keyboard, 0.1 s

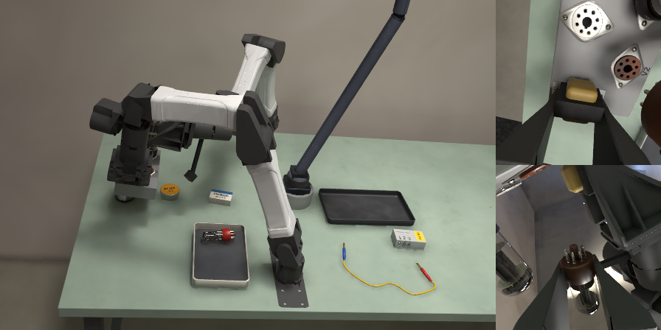R -154 709 1133, -94 -16 -31, 33 -8 -94, 32. L -195 780 1087, -12 98 13, 99 11 8, 42. Camera 931, 6 55 83, 99 -11 0

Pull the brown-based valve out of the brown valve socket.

R> x10 L> f1 x10
